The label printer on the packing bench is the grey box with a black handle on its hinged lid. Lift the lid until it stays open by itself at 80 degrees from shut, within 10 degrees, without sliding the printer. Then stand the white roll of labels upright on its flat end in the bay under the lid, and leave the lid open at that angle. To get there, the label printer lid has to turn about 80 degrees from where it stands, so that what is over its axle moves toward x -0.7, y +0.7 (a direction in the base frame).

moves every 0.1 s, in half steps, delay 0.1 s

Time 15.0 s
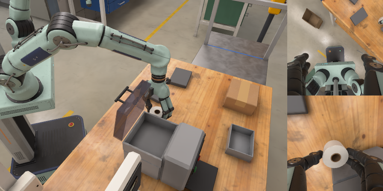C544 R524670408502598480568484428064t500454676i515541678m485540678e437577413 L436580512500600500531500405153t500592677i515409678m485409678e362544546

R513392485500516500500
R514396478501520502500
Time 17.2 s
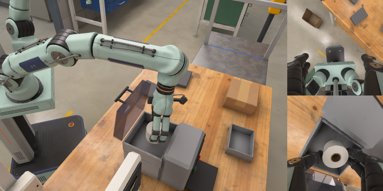C544 R517653365488598484505484401064t500454676i515541678m485540678e439586401 L436580511500600500530500405153t500592677i515409678m485409678e362544546

R495530502
R496524502
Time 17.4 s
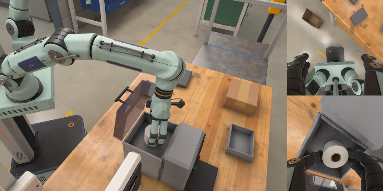C544 R516657366488598484505484401064t500454676i515541678m485540678e439585400 L436580512500600500531500405153t500592677i515409678m485409678e362544546

R497518499
R499510498
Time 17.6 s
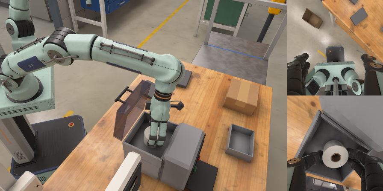C544 R516659365488598484505484401064t500454676i515541678m485540678e438585400 L436580512500600500531500405153t500592677i515409678m485409678e362544546

hold
hold
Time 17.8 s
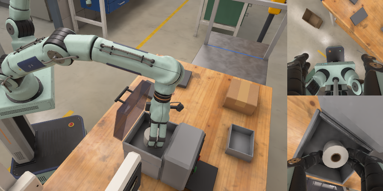C544 R516659365488598484505484401064t500454676i515541678m485540678e438585400 L436580512500600500531500405153t500592677i515409678m485409678e362544546

hold
Rt500507499i500494499m500494499
Rt500500501i500499500m500499500
Rt500499500i500501500m500501500
hold
Rt500500499i500501500m500501500
Rt500499500i500501500m500501500
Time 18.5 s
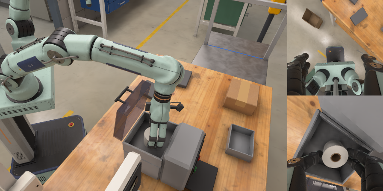C544 R516659365488598484505484401068t500452676i515543678m485542678e438585400 L436580512500600500531500405153t500592677i515409678m485409678e362544546

Rt500496500i500506500m500506500
Rt500495500i500507500m500509500
Rt500496500m500507500
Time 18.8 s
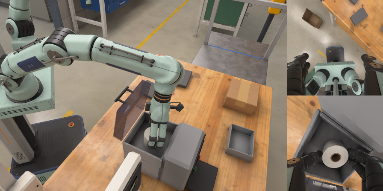C544 R516659365488598484505484401075t500449676i515547678m485546678e438585400 L436580512500600500530500405153t500592677i515409678m485409678e362544546

Rt500499500i500502500
R501492502t500499500i500503500m500503500
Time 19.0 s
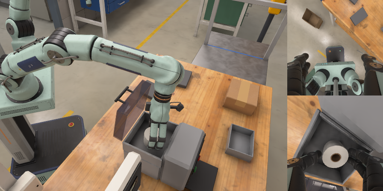C544 R516659365488598484505484401079t500448676i515549678m485549678e438585400 L436580512500600500531500405153t500592677i515409678m485409678e362544546

R502478504t500495500i500506500m500506500
R503460507501500497500i500506500m500506500
